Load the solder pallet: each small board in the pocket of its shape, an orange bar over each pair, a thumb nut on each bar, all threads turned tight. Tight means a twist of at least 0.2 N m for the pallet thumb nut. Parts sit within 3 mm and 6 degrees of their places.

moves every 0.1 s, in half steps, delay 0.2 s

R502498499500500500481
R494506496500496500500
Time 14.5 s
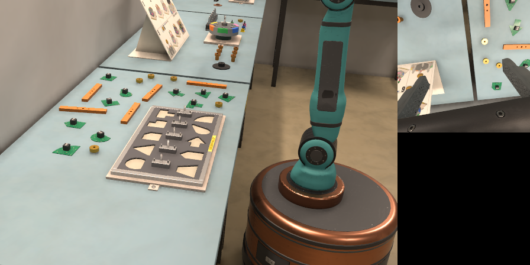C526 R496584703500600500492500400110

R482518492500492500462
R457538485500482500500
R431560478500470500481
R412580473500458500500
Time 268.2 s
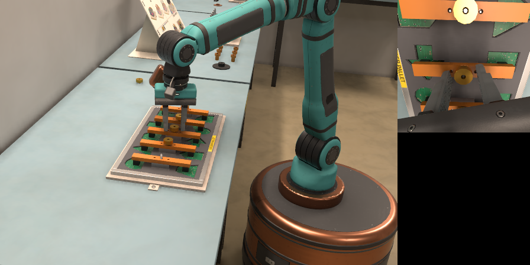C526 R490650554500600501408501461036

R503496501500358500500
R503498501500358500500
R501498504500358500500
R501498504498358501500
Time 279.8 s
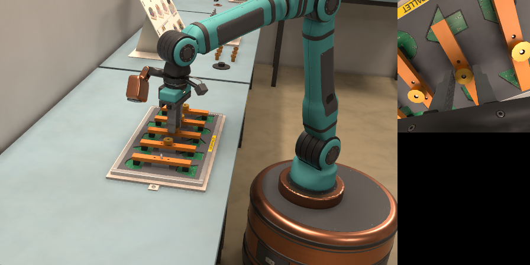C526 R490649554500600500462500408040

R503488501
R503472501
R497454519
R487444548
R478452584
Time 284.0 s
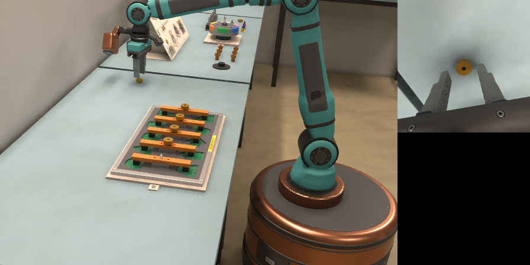C526 R454655674500600500469500405040

R500520500500498500500
R503516501
R502510499
R502506499500500500460
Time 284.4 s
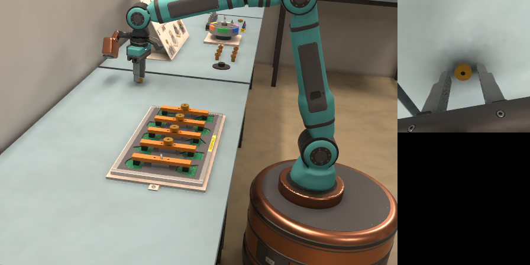C526 R454659674500600500470500405040

hold
hold
hold
R502494499
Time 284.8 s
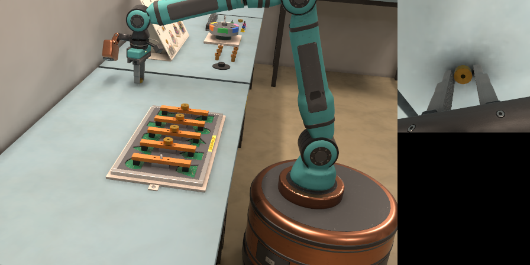C526 R454660673500600500470500405024

R503480497
R504464490500498500500
R510452459500488500500
R514448423500476500500
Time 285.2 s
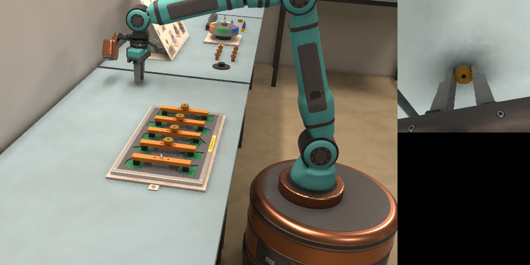C526 R454657673500600500470500404024

R521458390500460500500
R524470372500444500500
R525482365500424500500
R526486362498408501500
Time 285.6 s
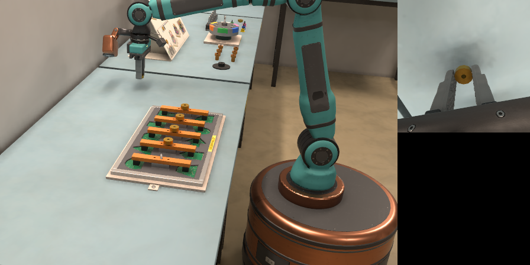C526 R457651658500600501489501401024

R526486360497396499500
R526486360497390499500
R526488360497386499500
R526488362497386499500
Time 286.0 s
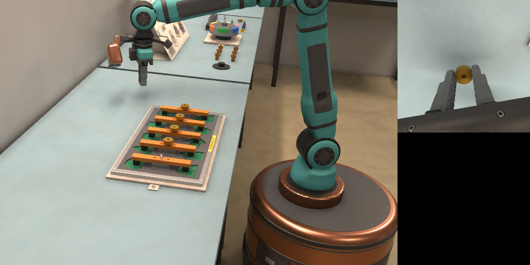C526 R461649632500600501551501414024

R526488362498386501500
R525488363500386500500
R525488363500384500500
R525488363499384498500
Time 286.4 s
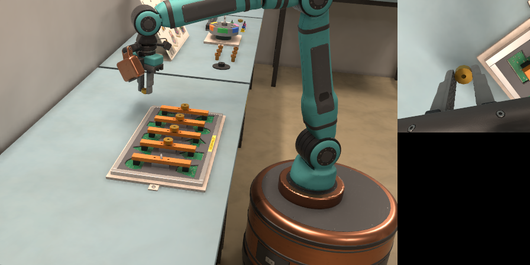C526 R465647612499600501589501455024

R526488362499384498500
R526486362497384499500
R526488362497384499500
R525488363499386498500
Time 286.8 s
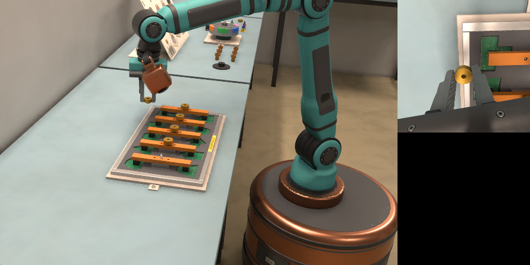C526 R470646586500600501596500528024

R525488363499386498500
R526488362499386498500
R526488362497386499500
R526486362498386501500
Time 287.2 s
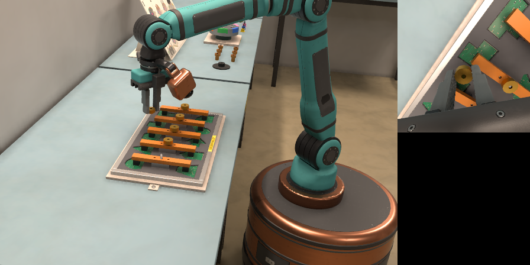C526 R474644564500600501559499581024

R527486364498386501500
R527486364500386500500
R525488365500394500500
R525488365500402500500
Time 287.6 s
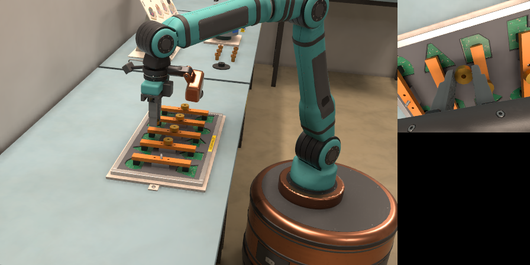C526 R478642544500600500505500600024

R524492372500418500500
R523498385498434501500
R517508413498454501500
R512514444497470499500
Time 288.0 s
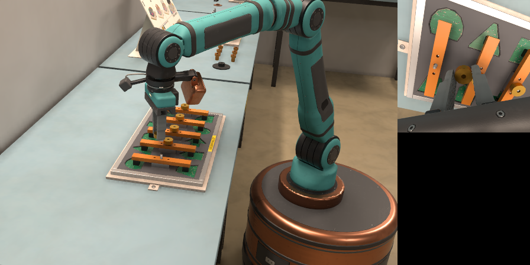C526 R482642520500600501453499588024

R508510473
R504504490
R502500499500498500500
hold
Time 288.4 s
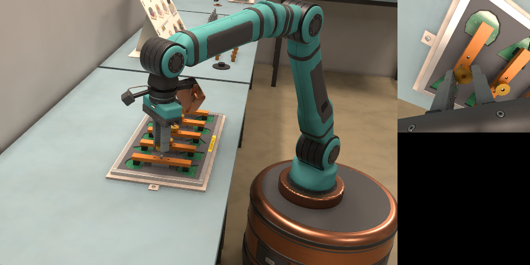C526 R483644514500600500444500583024

hold
hold
R503496501
hold
R503496503
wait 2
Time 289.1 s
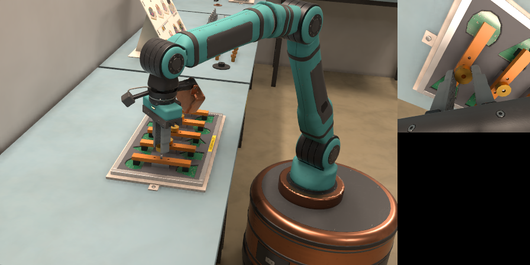C526 R483644514500600500444500583024

R504500505
R504504505
R504508505
R503510503
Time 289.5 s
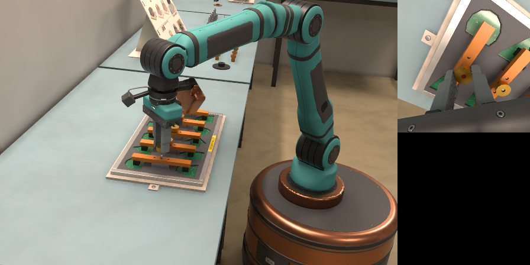C526 R483644515500600500444500583024

R503512501
R503512501
R501510502
R501510504
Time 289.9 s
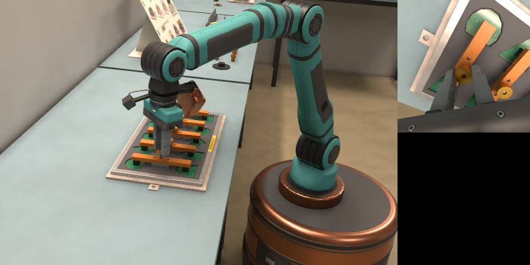C526 R484647515500600500444500583024

R501508504
R503504503500508500500
R501500504501546502500
R503500503500592500500
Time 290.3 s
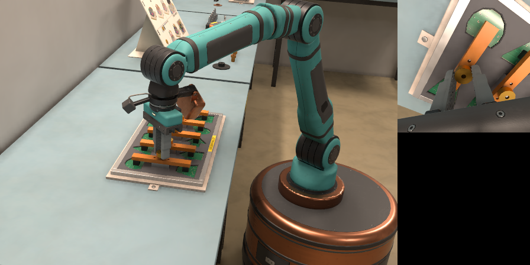C526 R484649515500600500445500583025

R503500503500626500500
R503500503500640500500
R501500504500644500500
R501500504500646500500
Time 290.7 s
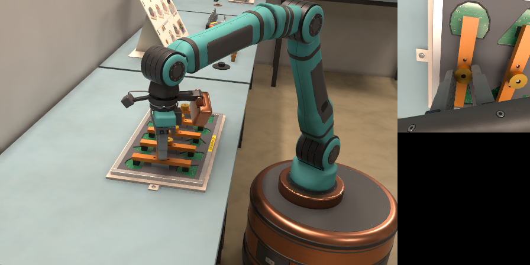C526 R484649515500600500501500600024

R501500504500646500500
R501500504500646500500
R501500504500646500500
R501500504500646500500
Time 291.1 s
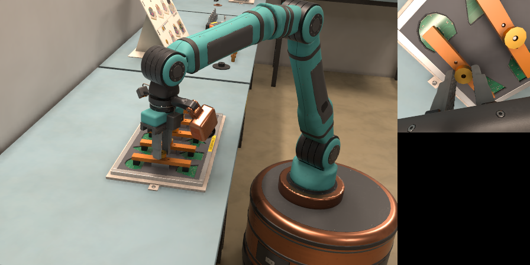C526 R483649515500600500574500567024

R501500504500646500500
R501500504500646500500
R501500504500646500500
R501500504500646500500
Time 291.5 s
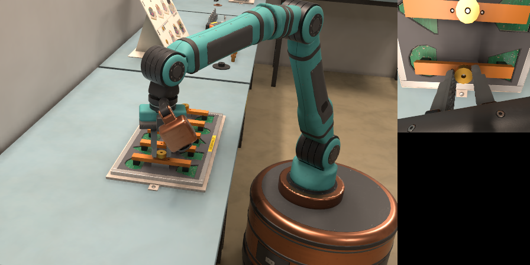C526 R483649514500600500598500480024

R501500504500646500500
R501500504500646500500
R502500506500646500500
R502500506500646500500
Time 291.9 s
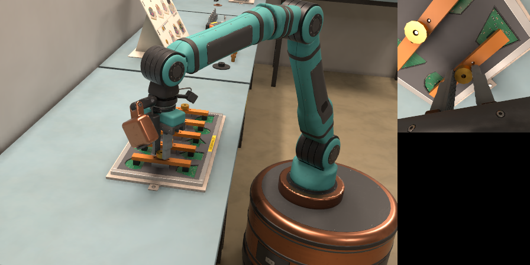C526 R483649515500600500551500414024

R502500506500646500500
R502500506502646499500
R502500506502646499500
R503498503502646499500
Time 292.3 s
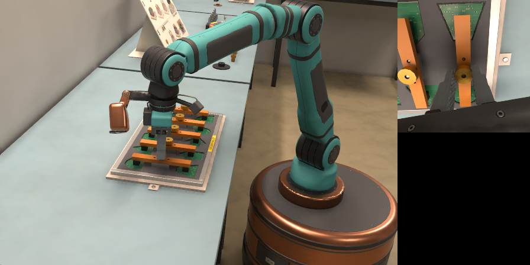C526 R483649515500600499482499402024

R503498503502646499500
R503498503502646499500
R503498503500646500500
R503498503500646500500
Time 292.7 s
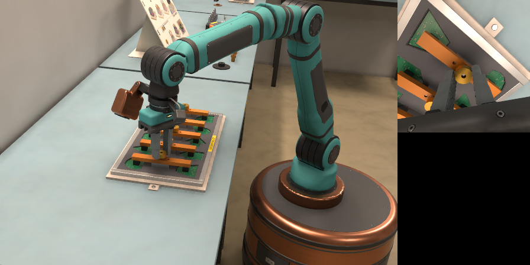C526 R483649515500600500410500457024

R503498503500646500500
R503498503500638500500
R503498503500606500500
R501500504499568498512
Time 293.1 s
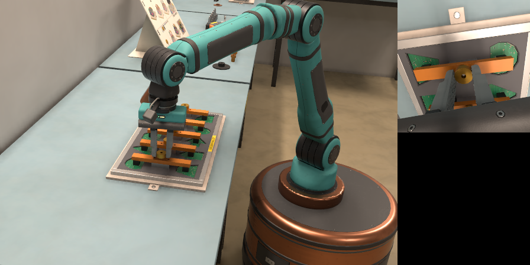C526 R483649515499600500404499527024

R501500504499534498500
hold
R503496501
R503496501500494500500
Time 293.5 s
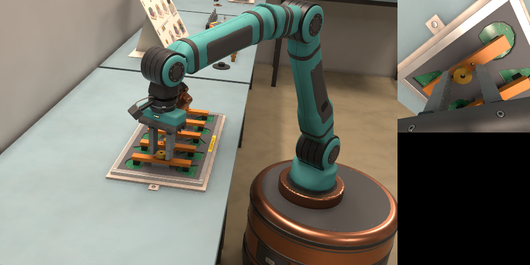C526 R483649515500600500417500555036

R503496501500456500500
R503496501500414500500
R503496501500382500500
R503496501501370502500
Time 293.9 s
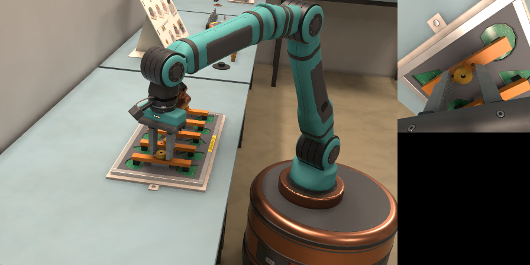C526 R483649515500600500407501538036

R501498502501366502500
R501498502500364500500
R501496502500364500500
R503496501498364501500
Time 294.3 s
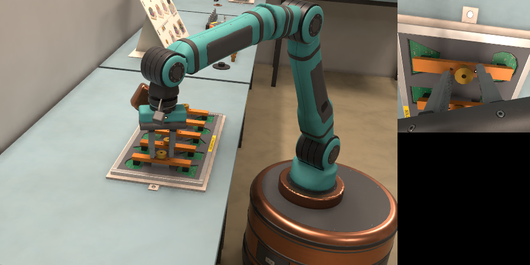C526 R483649515500600500411501455036

R503496501498364501500
R503496503498364501500
R503496501500364500500
R503496501500364500500
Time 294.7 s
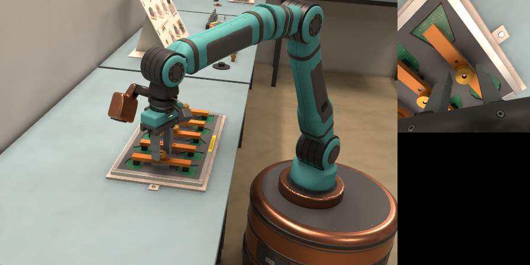C526 R483649515500600500460500408036

R503496501500364500500
R501498502498364501500
R501498504498364501500
R501496504500366500500
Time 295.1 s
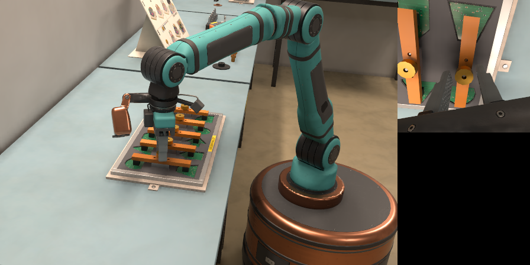C526 R483649515500600500545500411036

R503496501500366500500
R503496501500364500500
R503498501499364498500
R501496502499364498500
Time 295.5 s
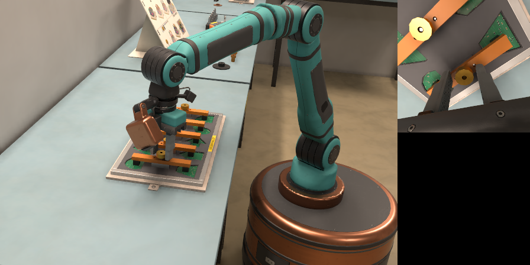C526 R483649515500600500591501459036

R501496502499364498500
R501496502500364500500
R503496501500364500500
R503498501500366500500
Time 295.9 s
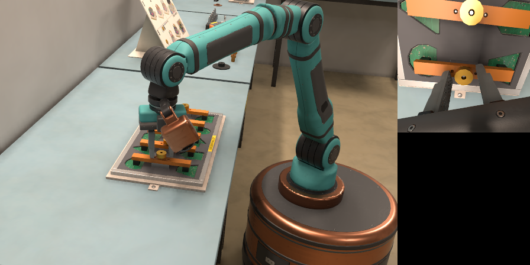C526 R483649515500600500594500535036

R503498501500366500500
R501498502500364500500
R501496502500364500500
R503496501500364500500
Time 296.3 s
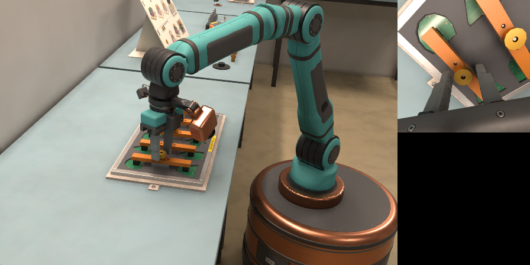C526 R483649515500600500533500594036

R503496501500364500500
R503496501500372500500
R503496501500408500500
hold
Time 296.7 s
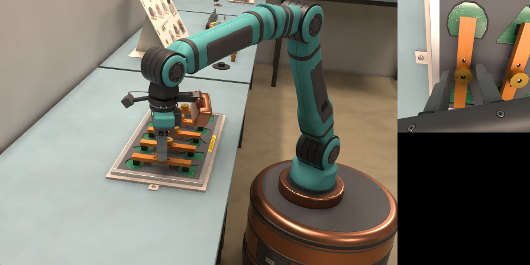C526 R483649515500600500459501591036

R501498502501482502500
hold
hold
R503496503
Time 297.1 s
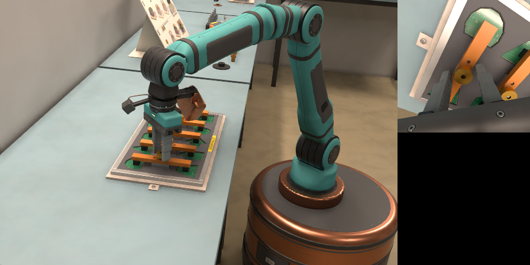C526 R483649515500600500447500585036

R503496503500500500464
hold
hold
hold
R501496502500526500500
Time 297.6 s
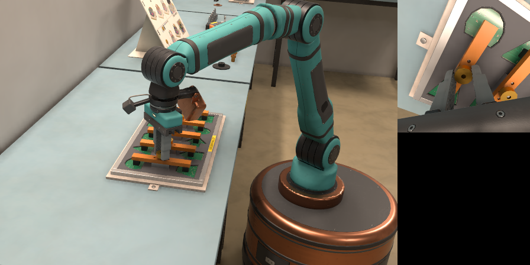C526 R484649515500600500446500584024

R501496502500570500500
R503496501500610500500
R503496501500634500500
R503496501500642500500
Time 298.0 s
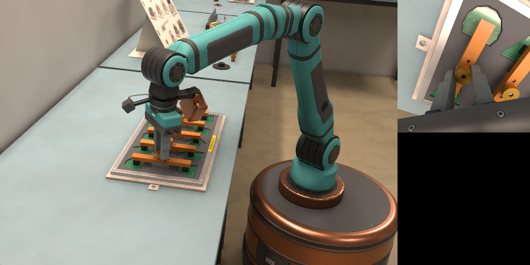C526 R484649515500600500465500594024

R503496501500644500500
R503496501500644500500
R501496502500644500500
R501496504500646500500
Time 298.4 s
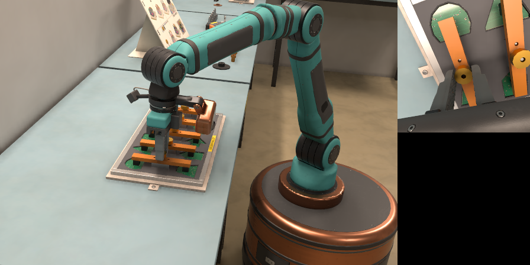C526 R484649515500600500552500585024

R501496504500646500500
R501496504500646500500
R503496501500644500500
R503496501500644500500
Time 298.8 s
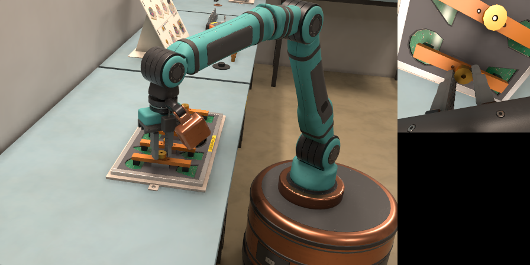C526 R483649514500600500596500529024

R503496501500644500500
R503496501500644500500
R501496502500644500500
R501496502500644500500
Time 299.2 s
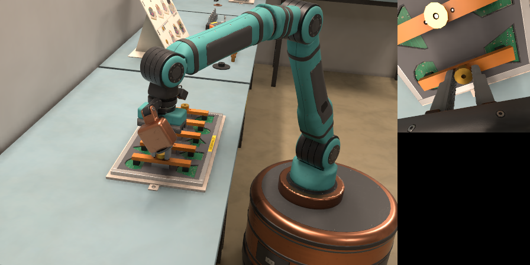C526 R483649514500600500586500449024

R501496502500644500500
R501496502500644500500
R501496502500644500500
R503496501500644500500
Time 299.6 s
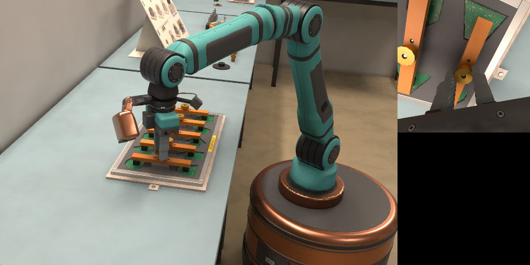C526 R483649515500600500511500401024

R503496501500644500500
R503496501500644500500
R501496502500644500500
R501496502500644500500
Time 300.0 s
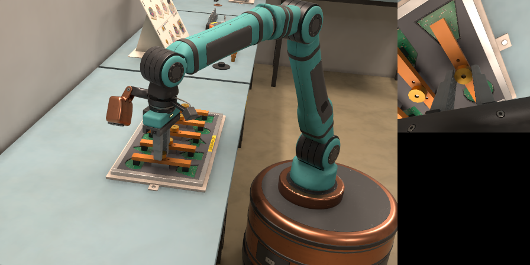C526 R483649515500600500442500418024

R501496502500644500500
R503496501500644500500
R503496501500644500500
R503496501500622500500
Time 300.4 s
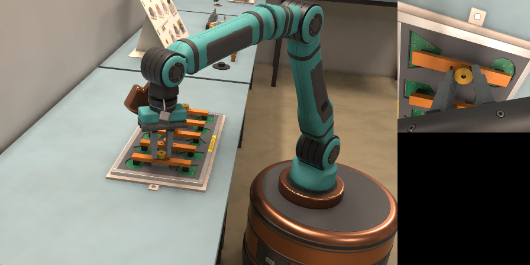C526 R483649515500600500401500487024

R501496502500586500500
R501496502500548500512
hold
hold
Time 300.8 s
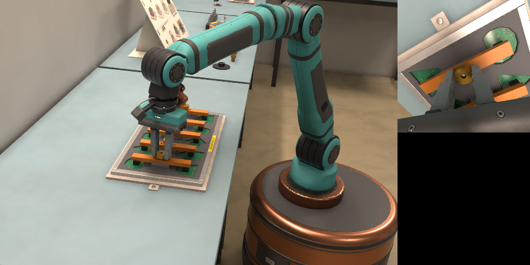C526 R483649515500600500415500552036

hold
R503498501500478500500
R503498501500436500500
R503498501500396500500
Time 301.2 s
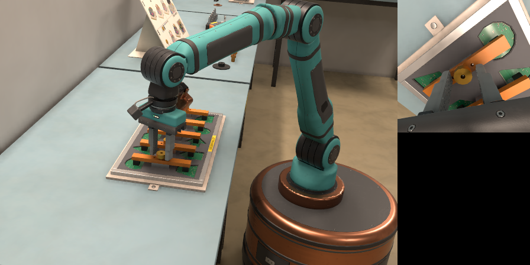C526 R483649515500600500416500555036

R503496501500374500500
R503496501500366500500
R503496501500364500500
R503496501500364500500
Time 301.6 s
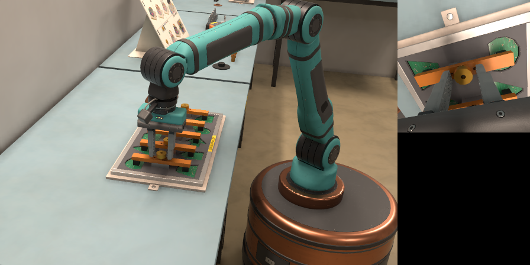C526 R483649515500600500400500502036

R503496501500364500500
R503496501500364500500
R501496502498364501500
R501496502498364501500
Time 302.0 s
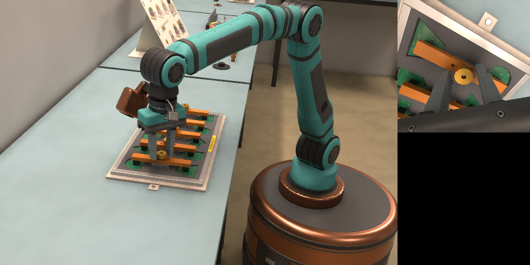C526 R483649515501600501435501424036

R501496502498364501500
R503496501498366501500
R503496501500366500500
R503496503500364500500
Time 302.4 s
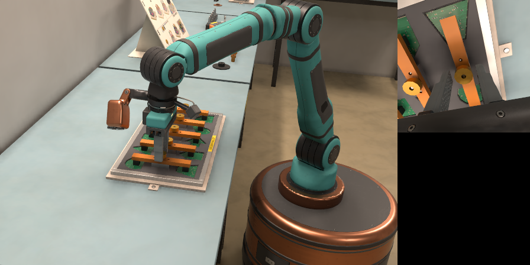C526 R483649515500600500498500400036

R503496503500364500500
R503496501500364500500
R503496501500364500500
R501498502499364498500
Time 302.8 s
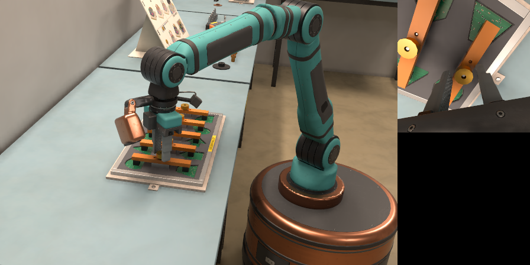C526 R483649515500600501569500427036

R501498502499364498500
R501498502499366498500
R503496501500366500500
R503496501500364500500
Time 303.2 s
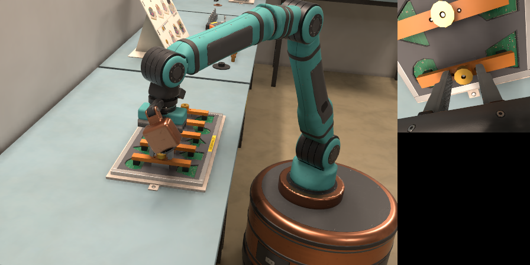C526 R483649515500600500600500497036

R503496501500364500500
R501496502499364498500
R501496502499364498500
R501496502500364500500
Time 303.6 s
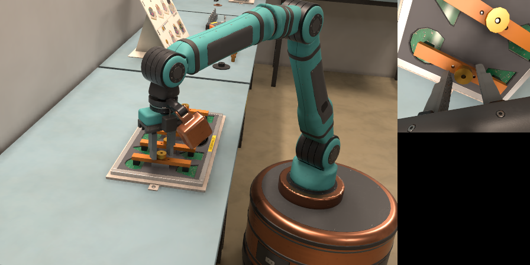C526 R483649515500600500567500575036

R503498501500364500500
R503498501500364500500
R503498501500366500500
R501496502500388500500
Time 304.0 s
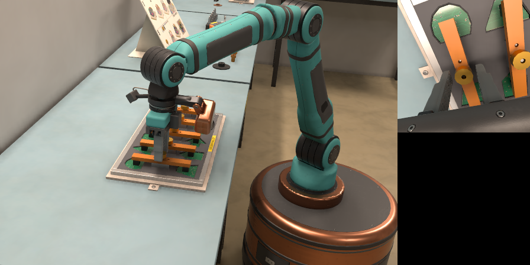C526 R483649515500600500494500600036

R503496503500430500500
hold
hold
hold
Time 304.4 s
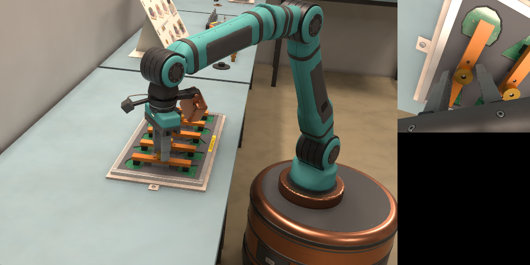C526 R483649515500600500448500586036

hold
R501496502501500502464
hold
hold
